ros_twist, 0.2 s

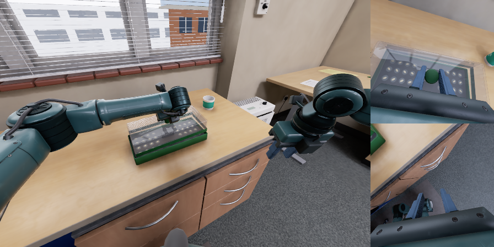R 381 -292 893, 21 -2 -98, 0 -100 2, 41. L 625 51 873, 66 27 -71, 40 -92 3, 31. Base. Head -3 36. Camera 117 -4 1204, 81 -4 -59, -5 -100 0

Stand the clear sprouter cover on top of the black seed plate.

right_twist: {linear: {x: 0.000, y: 0.000, z: 0.000}, angular: {x: 0.00, y: 0.00, z: 0.00}}
right_gripper: {position: 0.041}
left_twist: {linear: {x: -0.020, y: 0.008, z: -0.008}, angular: {x: 0.00, y: 0.00, z: 0.00}}
left_gripper: {position: 0.000}
cmd_vel: {linear: {x: 0.000, y: 0.000}, angular: {z: 0.00}}
head: {pan: 0.00, tilt: 0.00}
